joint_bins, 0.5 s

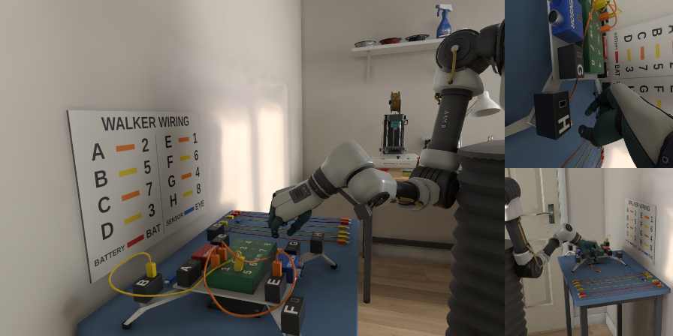R joints 10 4 97 -37 -77 7, 452 -382 62, -19 -55 -82, 94 -33 0, 9, tips 15 29 124, 15 64 126, 6 43 74, -10 40 66, -21 39 60. Torso joints 370. Base. Camera 903 97 324, -60 -78 -16, -79 61 -4

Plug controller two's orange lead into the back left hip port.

121 133 116 129 143 141 23 128 128 128 128 128 128 128 128 128 128 128 128 128 128 128 128 128 128 128
